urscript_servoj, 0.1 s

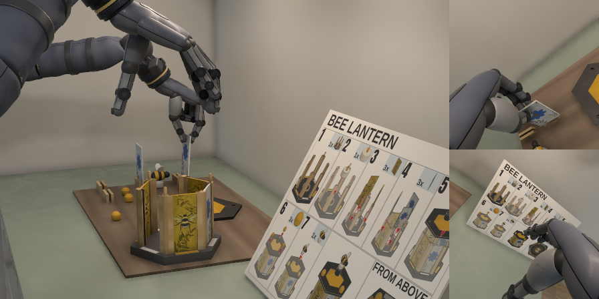R joints 76 52 -42 106 -117 101 -140, 554 -279 314, 0 0 -100, 100 0 0, 96, tips 15 -12 123, 21 106 124, 4 106 125, -13 107 122, -28 104 102. L joints 74 44 -66 65 61 -62 23, 718 364 133, 0 0 -100, -100 -6 0, 0, tips 15 -40 124, 24 -54 125, 6 -54 125, -10 -40 62, -21 -39 56. Torso joints 636. Camera 386 -1223 470, 25 94 -22, 97 -26 -1
servoj([1.3328, 0.9008, -0.7406, 1.8587, -2.0394, 1.7655, -2.4521]) # right
rq_move(0) # right
set_thumb([0.015, -0.012, 0.123]) # right
set_index([0.021, 0.106, 0.124]) # right
set_middle([0.004, 0.106, 0.125]) # right
set_ring([-0.013, 0.107, 0.122]) # right
set_little([-0.028, 0.104, 0.102]) # right
servoj([1.2988, 0.7755, -1.1497, 1.1266, 1.0573, -1.0855, 0.3996]) # left
rq_move(255) # left
set_thumb([0.015, -0.040, 0.124]) # left
set_index([0.024, -0.054, 0.125]) # left
set_middle([0.006, -0.054, 0.125]) # left
set_ring([-0.010, -0.040, 0.062]) # left
set_little([-0.021, -0.039, 0.056]) # left
set_torso([0.636])

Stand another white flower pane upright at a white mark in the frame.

servoj([1.3135, 0.7800, -1.1253, 1.1551, 1.1359, -1.1086, 0.2787]) # left
set_thumb([0.016, -0.049, 0.121]) # left
set_index([0.023, -0.049, 0.124]) # left
set_middle([0.006, -0.049, 0.122]) # left
set_ring([-0.010, -0.040, 0.060]) # left
set_little([-0.020, -0.039, 0.054]) # left
